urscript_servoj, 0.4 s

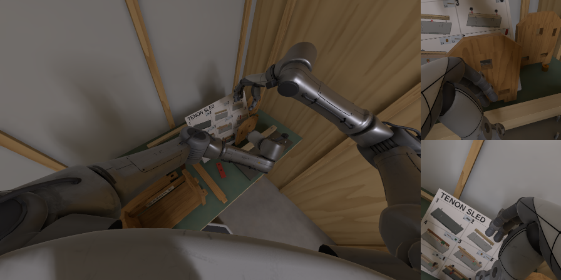R joints 53 47 -40 121 63 -75 31, 613 -84 1200, -3 11 -99, 71 70 6, 55, tips 13 15 134, 25 87 135, 6 87 136, -12 87 131. L joints 63 -8 -96 61 17 -83 159, 638 -217 927, 41 -33 -85, -69 -72 -6, 36, tips 14 -25 134, 25 -76 135, 7 -77 135, -11 -77 131. Torso joints 890. Base. Head 6 53. Camera 130 5 1580, 59 6 -81, 10 -99 0
servoj([0.9328, 0.8206, -0.7050, 2.1176, 1.1082, -1.3056, 0.5363]) # right
rq_move(119) # right
set_thumb([0.013, 0.015, 0.134]) # right
set_index([0.025, 0.087, 0.135]) # right
set_middle([0.006, 0.087, 0.136]) # right
set_ring([-0.012, 0.087, 0.131]) # right
servoj([1.1048, -0.1389, -1.6742, 1.0623, 0.3040, -1.4537, 2.7667]) # left
rq_move(168) # left
set_thumb([0.014, -0.025, 0.134]) # left
set_index([0.025, -0.076, 0.135]) # left
set_middle([0.007, -0.077, 0.135]) # left
set_ring([-0.011, -0.077, 0.131]) # left
set_torso([0.890])
set_base([0.000, 0.000, 0.0000])
set_head([0.1023, 0.9316])

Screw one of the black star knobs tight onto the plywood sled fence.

servoj([0.9340, 0.8195, -0.7058, 2.1163, 1.1078, -1.3061, 0.5364]) # right
rq_move(118) # right
set_thumb([0.012, 0.015, 0.134]) # right
servoj([1.1393, -0.1469, -1.6489, 1.1332, 0.3280, -1.5336, 2.7669]) # left
rq_move(167) # left
set_ring([-0.011, -0.078, 0.131]) # left
set_base([0.000, 0.000, -0.0001])
